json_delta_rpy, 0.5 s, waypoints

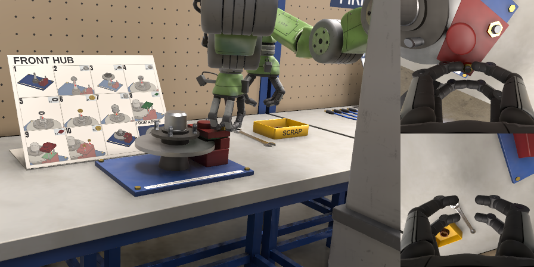R 568 -282 139, 0 -1 -100, 50 86 -1, 26, tips 19 -21 131, 18 21 130, -18 21 130, -18 -21 130. L 477 -96 103, 0 0 -100, 50 -87 0, 12, tips 19 14 131, 18 -14 131, -18 -6 129, -18 4 130. Base. Camera -407 579 364, 81 -54 -24, -55 -84 5

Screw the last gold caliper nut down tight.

{"right": {"position": {"x": -0.2, "y": 0.1, "z": 0.1}, "thumb": {"thumb_x": -0.3, "thumb_y": -0.3, "thumb_z": 0.0}, "index": {"index_x": 0.0, "index_y": 0.2, "index_z": 0.1}, "middle": {"middle_x": 0.0, "middle_y": 0.7, "middle_z": 0.3}, "ring": {"ring_x": 0.0, "ring_y": 0.1, "ring_z": 0.1}}, "left": {"position": {"x": -3.6, "y": 0.8, "z": -2.1}, "rotation": {"roll": 0.0, "pitch": 0.0, "yaw": -6.1}, "grip": 0.00, "thumb": {"thumb_x": -0.9, "thumb_y": -25.2, "thumb_z": -21.4}, "index": {"index_x": 1.0, "index_y": 35.9, "index_z": -33.0}, "middle": {"middle_x": 0.0, "middle_y": 31.7, "middle_z": -31.3}, "ring": {"ring_x": 0.0, "ring_y": -31.9, "ring_z": -32.6}}, "base": {"forward": -0.1, "left": 0.1, "turn_left": 0.0}}
